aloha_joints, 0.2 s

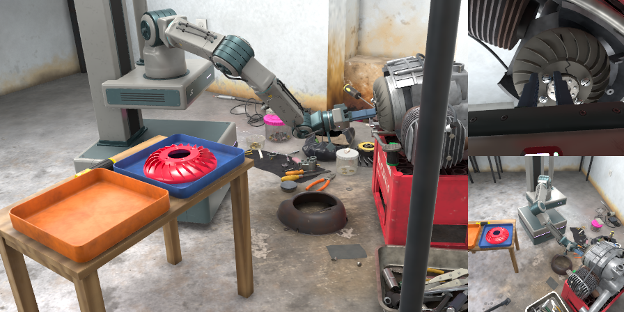R joints 39 92 40 87 -46 -70 119, 764 -44 393, 98 13 18, -1 84 -55, 21. Torso joints 112. Base. Camera 746 -1589 952, -25 87 -42, 97 25 -6
[0.681, 1.608, 0.706, 1.524, -0.800, -1.227, 2.074, 0.19, 0.112, 0.000, 0.000, 0.000]

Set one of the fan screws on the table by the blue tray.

[0.619, 1.553, 0.617, 1.530, -0.732, -1.279, 1.738, 0.08, 0.112, 0.000, 0.000, 0.000]
